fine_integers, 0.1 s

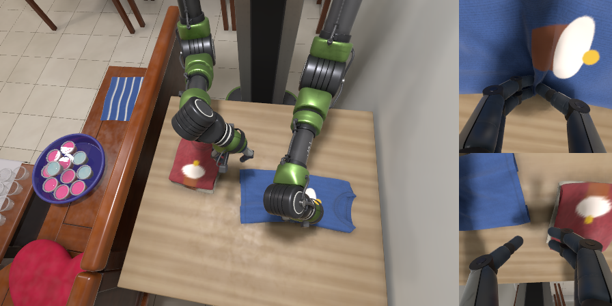R 510 -19 882, 0 0 -100, 8 -100 0, 40, tips 0 -29 146, 12 28 147, -12 28 147. L 631 196 779, 0 -4 -100, -8 100 -4, 0, tips 0 8 141, 12 -10 145, -12 -9 144. Camera 754 79 1559, -35 -15 -92, -20 98 -9
50967,-1922,88163,-31347,-1188,-13,3962,0,-2866,14580,1152,2805,14654,-1151,2807,14678,63082,19650,77928,-1295,31366,-630,24,0,795,14133,1152,-983,14471,-1151,-895,14419

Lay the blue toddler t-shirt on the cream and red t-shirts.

50977,-1313,88194,-31342,-1186,-16,3951,0,-2872,14576,1152,2756,14646,-1151,2758,14669,63075,19634,78346,-1293,31270,-2278,0,0,-1085,13113,1151,803,13643,-1151,648,13689
